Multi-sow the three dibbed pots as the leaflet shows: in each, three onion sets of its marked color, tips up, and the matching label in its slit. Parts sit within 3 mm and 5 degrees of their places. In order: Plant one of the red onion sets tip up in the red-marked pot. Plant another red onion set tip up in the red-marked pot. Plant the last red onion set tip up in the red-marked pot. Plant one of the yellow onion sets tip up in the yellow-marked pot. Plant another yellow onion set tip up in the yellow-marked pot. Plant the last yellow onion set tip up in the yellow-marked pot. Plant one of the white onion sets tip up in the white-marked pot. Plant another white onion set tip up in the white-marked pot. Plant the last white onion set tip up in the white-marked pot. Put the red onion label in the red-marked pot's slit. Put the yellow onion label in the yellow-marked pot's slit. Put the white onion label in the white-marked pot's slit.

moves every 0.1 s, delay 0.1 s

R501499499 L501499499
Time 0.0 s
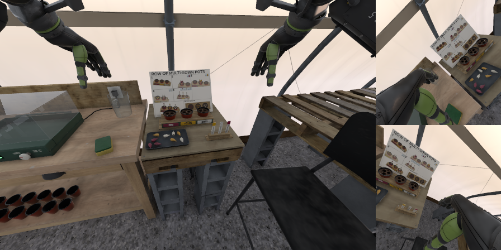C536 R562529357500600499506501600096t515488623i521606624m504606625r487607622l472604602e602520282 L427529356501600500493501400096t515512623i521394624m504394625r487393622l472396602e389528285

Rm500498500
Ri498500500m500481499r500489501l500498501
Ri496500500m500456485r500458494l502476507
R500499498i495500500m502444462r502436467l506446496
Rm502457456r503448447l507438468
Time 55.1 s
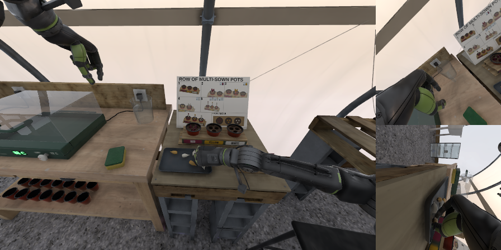C536 R517611345486560579402500482002t515534625i516558626m507544568r491540561l479540555e613574280 L427528355501600500493500400012t515472625i515434625m506456574r490460566l478461559e389528284

Re494530493
Re492531492
Re490531492
R500495499501501500500e492522494
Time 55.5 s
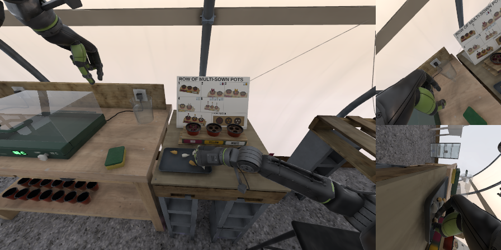C536 R516611345485560579402500482002t515534625i516558626m507544568r491540561l479540555e611587277 L427528355501600500493500400012t515472625i515434625m506456574r490460566l478461559e389528284

R499490499e496507500
R499487499498502499500e496498506
R498487500494505499500e493495511
R497485500490509499500
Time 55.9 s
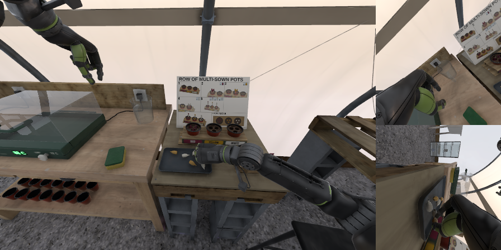C536 R517608345487560579401501483002t515534625i516558626m507544568r491540561l479540555e609592276 L427528355501600500493500400012t515472625i515434625m506456574r490460566l478461559e389528284

R498481501487511498500
R498478501486512499500
R499478501485512500500
R500479502485512500500
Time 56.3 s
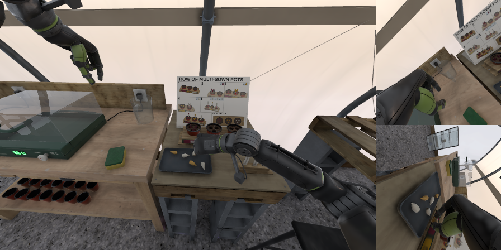C536 R517601346500575566400500500002t515534625i516558626m507544568r491540561l479540555e604587284 L427528355501600500493500400012t515472625i515434625m506456574r490460566l478461559e389528284

R501478504486512501500
R502479506486512502500
R503481508486512502500
R505483511486512502500
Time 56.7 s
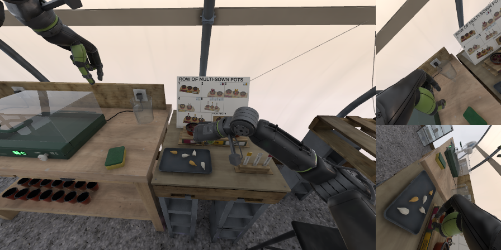C536 R518592347508588547402500518002t515534625i516558626m507544568r491540561l479540555e598581292 L427528355501600500493500400012t515472625i515434625m506456574r490460566l478461559e389528284

R507485513486512503500
R508488515486512504500
R509490516487512505500
R510492517487512505500t502506498r499501499
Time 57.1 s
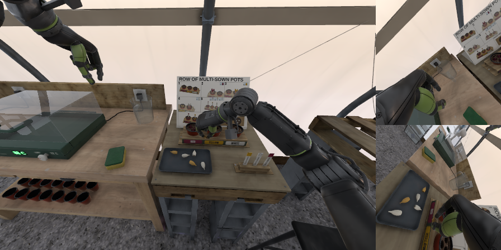C536 R521587353510596525407500536002t515534625i516558626m507544568r491540561l479540555e594575296 L427528355501600500493500400012t515472625i515434625m506456574r490460566l478461559e389528284

R511494517487512506500
R511495517488512507500
R511496517489512507500
R511497517488512507500
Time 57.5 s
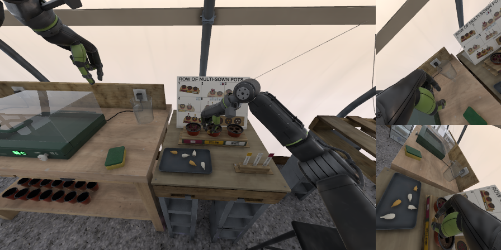C536 R526585360503600505414500552002t516534625i516558626m507544568r490541561l479540555e591572299 L427528355501600500493500400012t515472625i515434625m506456574r490460566l478461559e389528284

R511498517488512508500
R511498517489512509500
R512498517490512509500
R512499516491512509500
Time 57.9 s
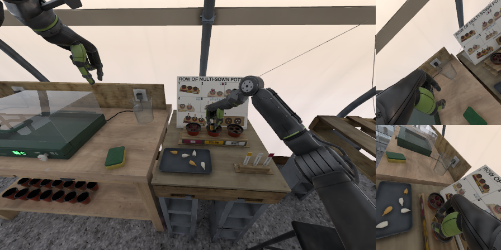C536 R530585366491599489424500565002t516534625i516558626m507544568r490541561l479540555e588570300 L427528355501600500493500400012t515472625i515434625m506456574r490460566l478461559e389528284

R512500516491512510500
R512501516491512511500
R513501516491512511500
R512502515491512511500
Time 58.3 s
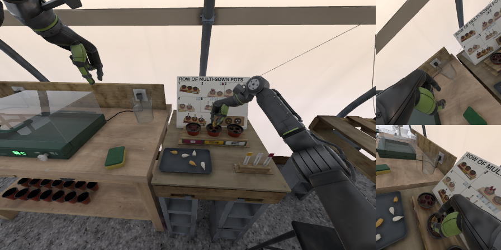C536 R535585374471593478438500579002t516534625i516558626m507544568r490541561l479540555e586570301 L427528355501600500493500400012t515472625i515434625m506456574r490460566l478461559e389528284

R512503515492512512500
R509505511494511511500
R506508505495509509500t500506499
R503506501497506506500
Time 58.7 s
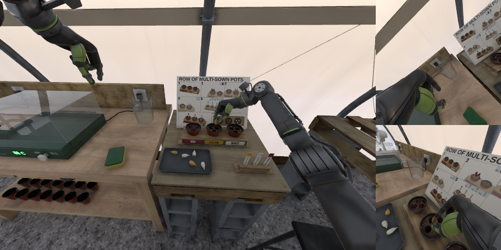C536 R539587380452584474452500588002t516534625i516558626m507544568r490541561l479540555e585570301 L427528355501600500493500400012t515472625i515434625m506456574r490460566l478461559e389528284

R501502500499503503500
R499499499500501501500
hold
R499499498500500500500
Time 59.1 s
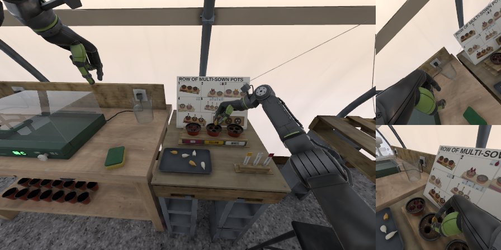C536 R539588380447581474456500590002t516534625i516558626m507544568r490541561l479540555e586573301 L427528355501600500493500400012t515472625i515434625m506456574r490460566l478461559e389528284

hold
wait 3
R503506500499500500500
R505512500
R504513499499500499500
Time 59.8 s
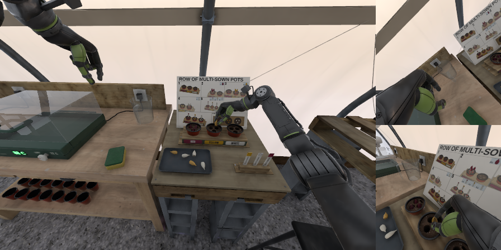C536 R540590380447581474456501590002t516534625i516558626m507544568r490541561l479540555e586573301 L427528355501600500493500400012t515472625i515434625m506456574r490460566l478461559e389528284

R501510499
R500507499500500500500
R499505498
R499503498
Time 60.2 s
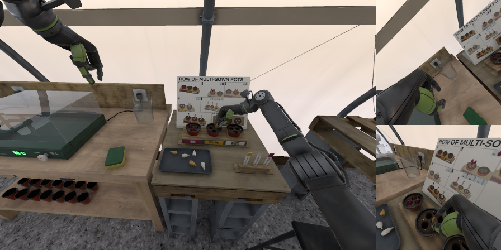C536 R541594380447581473456501590002t516534625i516558626m507544568r490541561l479540555e586575300 L427528355501600500493500400012t515472625i515434625m506456574r490460566l478461559e389528284

hold
Rt499506498i501494498
hold
hold
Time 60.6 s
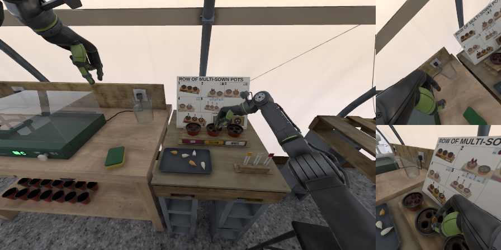C536 R541595380447581473456501590002t515534625i516558626m507544568r490541561l479540555e586576300 L427528355501600500493500400012t515472625i515434625m506456574r490460566l478461559e389528284

hold
hold
R499499498
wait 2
Rt501504499i501495499
Rt500501500i500498500
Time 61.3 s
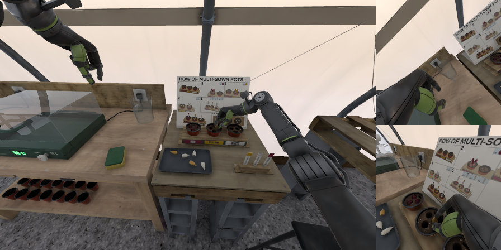C536 R541595380447581473456501590002t515534625i516558626m507544568r490541561l479540555e586576300 L427528355501600500493500400012t515472625i515434625m506456574r490460566l478461559e389528284

Rt500499500i500501500
Rt500497500i500503500
Rt500495499i499505499
Rt500495499i499506499m500500502r500500502l500500502
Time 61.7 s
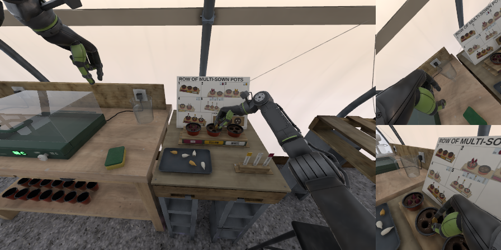C536 R541595380447581473456501590005t515532625i516559626m507544568r490541561l479540555e586576300 L427528355501600500493500400012t515472625i515434625m506456574r490460566l478461559e389528284

Rt500498500m500499503r500499503l500499503
Rm500499504r500499504
Rl500499502 L501500498
R499495498m499500502r500500502 L510501498500501497500
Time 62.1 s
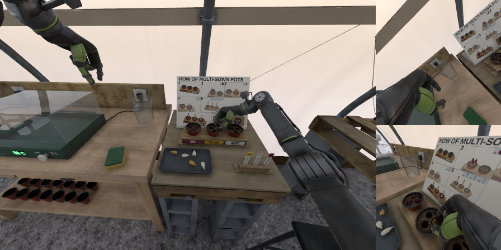C536 R541595380447581473456501590010t515529624i515565625m507543571r490540564l478540558e586576300 L427528355501600500493500400012t515472625i515434625m506456574r490460566l478461559e389528284

R499491498m499501502l501500501 L521502497500501494500
R500486499i500499500r500500501 L533507496499502493500
R500482499t500499499i500501500 L541512496499502492500
R500477497501500498500 L544519496499502491500
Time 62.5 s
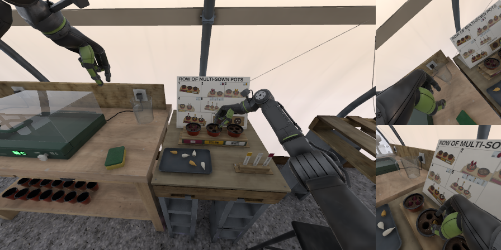C536 R541592380447581473456501590011t515529625i515565625m506543574r490540565l479539559e586574300 L436530354508600500492500400012t515472625i515434625m506456574r490460566l478461559e390529286

R501473495502500497500t500499500 L543523496500503490500e503509508
R505464488502500496500e510482499 L539528496500503490500
R510457481502500495500 L536533496499502490500
R516457473503500495500 L533537496499502490500
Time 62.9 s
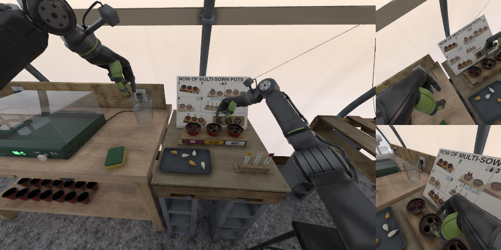C536 R542580378450583475456501590012t515527624i515566625m506544574r490540566l479539559e588569300 L455539353521598498488501401012t515472625i515434625m506456574r490460566l478461559e391533288

R520464467503500495500 L529540497499502490500
R524470463503500495500 L524543497498502490500
R525474461502500495500 L520545498498502491500
R526478460502499495500 L517547498499503491500
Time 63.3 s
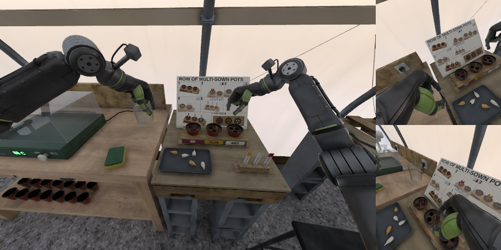C536 R549566367456587478457501590012t515528625i515566625m506544574r490540566l479539559e599565295 L468554352533594496486500401012t515472625i515434625m506456574r490460566l478461559e389542291

R527482458502499495500 L513548498499503490500e494524497
R527485457502499495500 L509549498499502490500
R528487457502499495500e527498472 L507550499499502490500
R528489457502500495500e527497469 L504551499498502491500
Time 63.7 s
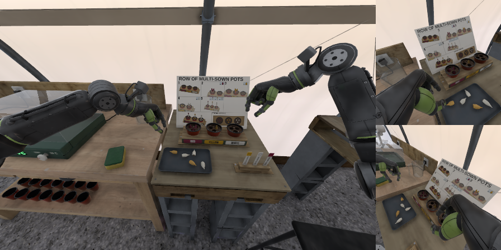C536 R562556348464592482456500590012t515528625i515566625m506544574r490540566l479539559e611563285 L476577352547588491481500402012t515472625i515434625m506456574r490460566l478461559e386553289

R528492456502500495500 L502549499498502491500
R528493456502499495500 L500540499499502492500
R528494458502499495500 L499528500499501493500
R522496465502500496500 L499515500
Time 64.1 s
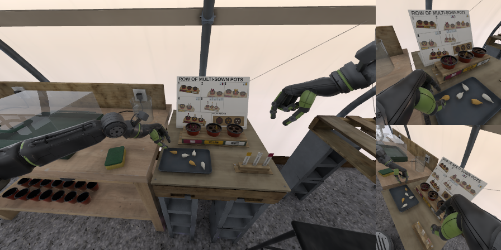C536 R575553330471595486457500590012t515528625i515566625m506544574r490540566l479539559e622563270 L478598352557581487478500402012t515472625i515434625m506456574r490460566l478461559e384563287

R515498475502500496500 L499505499
R508499487
R503499495
hold
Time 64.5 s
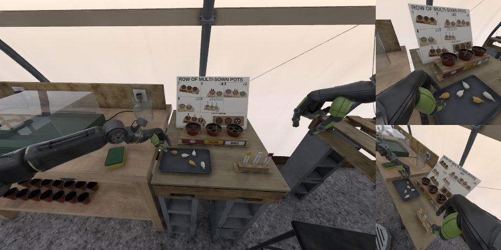C536 R582552319477597489457500590012t515528625i515566625m506544574r490540566l479539559e627562260 L478602352560579487478500402012t515472625i515434625m506456574r490460566l478461559e383566286

hold
L499499499
hold
hold
L509508501500500498500
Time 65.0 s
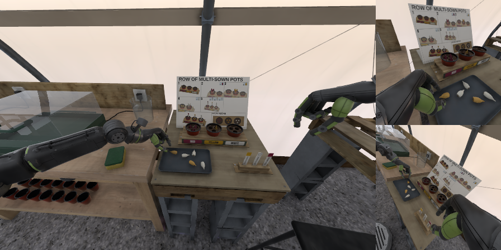C536 R583552319477597489456500590012t515528625i515566625m506544574r490540566l479539559e628562260 L478602352560579487478500402012t515472625i515434625m506456574r490460566l478461559e383566286

L517516502
L513517501
L504512500500500499500
L499508499
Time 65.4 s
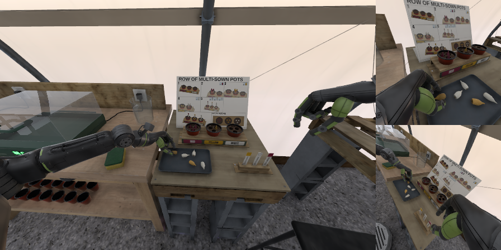C536 R583552319477597489456500590012t515528625i515566625m506544574r490540566l479539559e628562260 L483607353561578486478500402012t515472625i515434625m506456574r490460566l478461559e386569289

L499505499
Li499498500
L499501500
Lt500494500i500503501
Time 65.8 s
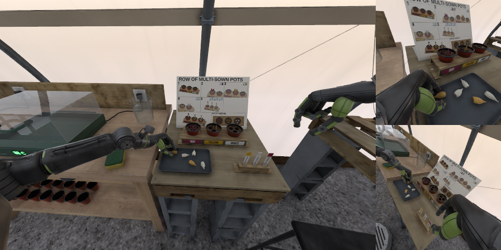C536 R583552319477597489456500590012t515528625i515566625m506544574r490540566l479539559e628562260 L483610353561578486478500402011t515472625i516436625m506456574r490460566l478461559e386570289

Li500503501
Lt500494500i500504501
Lt500494500i500505500
Lt500496499i500506499m500500499
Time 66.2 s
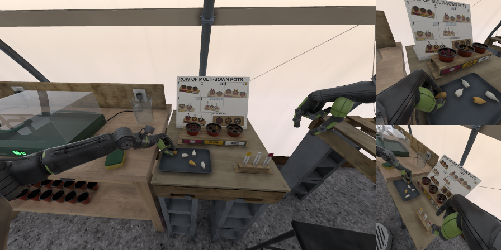C536 R583552319477597489456500590012t515528625i515566625m506544574r490540566l479539559e628562260 L483610353561578486478500402004t515467625i516439626m506456574r490460566l478461559e386570289

Lt500496498i501506498m500500497r500500498l501500498
Lt500493498i501508498r500500497
Lt501492498m500500497l501500497
Lt501493499m500500497r500500497
